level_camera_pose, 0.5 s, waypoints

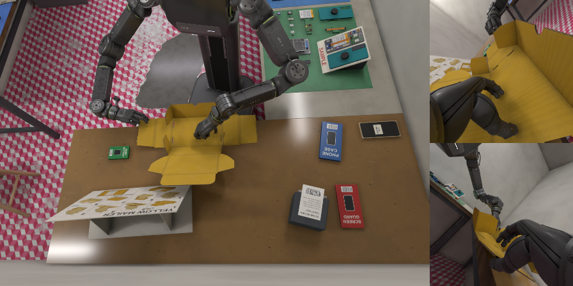R -430 1056 549, 66 72 -20, 69 -69 -21, 30, tips 13 18 105, 20 61 105, 5 60 105, -8 34 55, -18 33 50. L -148 1074 481, 2 99 -14, 97 2 25, 60, tips 13 -3 104, 20 -75 105, 6 -76 105, -8 -34 55, -18 -33 50. Base. Camera 1089, -10 92 38, 99 11 0
R393764387566572480569431479030t500500500i500500500m500500500r500500500l500500500 L463768370502599486597502525060t500500500i500500500m500500500r500500500l500500500 B500500500

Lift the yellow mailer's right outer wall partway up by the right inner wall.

R401744382561578483575437480030m500501500 L463771370502599486597501525063t504502501i501500501
